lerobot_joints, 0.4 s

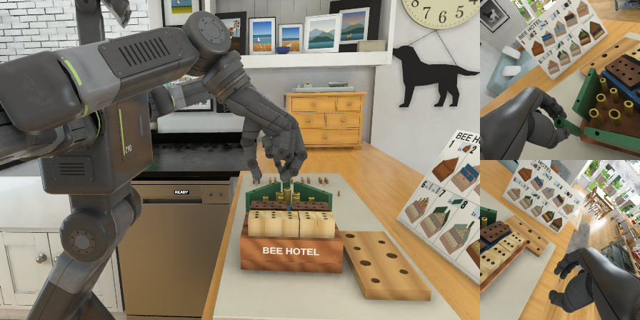R joints 109 72 -85 123 -101 82 -130, 417 -294 264, 0 0 -100, 100 2 0, 28, tips 15 25 125, 23 68 125, 6 68 126, -10 40 66, -21 39 60. L joints 108 39 -107 117 62 -68 86, 468 97 165, 1 -7 -100, -100 4 -1, 13, tips 16 -31 125, 21 -60 126, 4 -60 125, -10 -40 66, -21 -39 60. Torso joints 374. Base. Camera 408 -805 404, -8 97 -23, 100 7 -2
{"right_j1.pos": 108.7, "right_j2.pos": 72.4, "right_j3.pos": -85.1, "right_j4.pos": 122.5, "right_j5.pos": -101.0, "right_j6.pos": 82.0, "right_j7.pos": -130.3, "right_grip.pos": 29, "right_thumb_x.pos": 14.8, "right_thumb_y.pos": 25.0, "right_thumb_z.pos": 124.6, "right_index_x.pos": 23.3, "right_index_y.pos": 68.5, "right_index_z.pos": 125.4, "right_middle_x.pos": 6.2, "right_middle_y.pos": 67.9, "right_middle_z.pos": 125.5, "right_ring_x.pos": -9.8, "right_ring_y.pos": 40.3, "right_ring_z.pos": 66.3, "right_little_x.pos": -21.0, "right_little_y.pos": 38.8, "right_little_z.pos": 59.6, "left_j1.pos": 108.4, "left_j2.pos": 38.8, "left_j3.pos": -106.9, "left_j4.pos": 117.2, "left_j5.pos": 62.3, "left_j6.pos": -67.9, "left_j7.pos": 86.0, "left_grip.pos": 14, "left_thumb_x.pos": 15.6, "left_thumb_y.pos": -31.4, "left_thumb_z.pos": 124.8, "left_index_x.pos": 20.7, "left_index_y.pos": -59.7, "left_index_z.pos": 126.2, "left_middle_x.pos": 3.9, "left_middle_y.pos": -59.9, "left_middle_z.pos": 125.0, "left_ring_x.pos": -9.8, "left_ring_y.pos": -40.0, "left_ring_z.pos": 66.3, "left_little_x.pos": -21.4, "left_little_y.pos": -39.1, "left_little_z.pos": 59.7, "t1.pos": 374.1, "forward.pos": 0.0, "left.pos": 0.0, "turn_left.pos": 0.0}

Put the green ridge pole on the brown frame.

{"right_j1.pos": 108.7, "right_j2.pos": 72.4, "right_j3.pos": -85.1, "right_j4.pos": 122.5, "right_j5.pos": -101.0, "right_j6.pos": 82.0, "right_j7.pos": -130.3, "right_grip.pos": 30, "right_thumb_x.pos": 14.9, "right_thumb_y.pos": 24.7, "right_thumb_z.pos": 124.7, "right_index_x.pos": 23.3, "right_index_y.pos": 68.5, "right_index_z.pos": 125.3, "right_middle_x.pos": 5.5, "right_middle_y.pos": 68.1, "right_middle_z.pos": 125.6, "right_ring_x.pos": -9.2, "right_ring_y.pos": 40.4, "right_ring_z.pos": 66.1, "right_little_x.pos": -21.5, "right_little_y.pos": 38.8, "right_little_z.pos": 59.6, "left_j1.pos": 107.3, "left_j2.pos": 38.8, "left_j3.pos": -107.3, "left_j4.pos": 117.5, "left_j5.pos": 60.7, "left_j6.pos": -67.6, "left_j7.pos": 86.8, "left_grip.pos": 0, "left_thumb_x.pos": 16.1, "left_thumb_y.pos": -44.2, "left_thumb_z.pos": 121.1, "left_index_x.pos": 20.4, "left_index_y.pos": -53.6, "left_index_z.pos": 124.5, "left_middle_x.pos": 4.6, "left_middle_y.pos": -54.5, "left_middle_z.pos": 123.1, "left_ring_x.pos": -9.9, "left_ring_y.pos": -40.1, "left_ring_z.pos": 66.6, "left_little_x.pos": -21.0, "left_little_y.pos": -38.3, "left_little_z.pos": 59.8, "t1.pos": 374.1, "forward.pos": 0.0, "left.pos": 0.0, "turn_left.pos": 0.0}
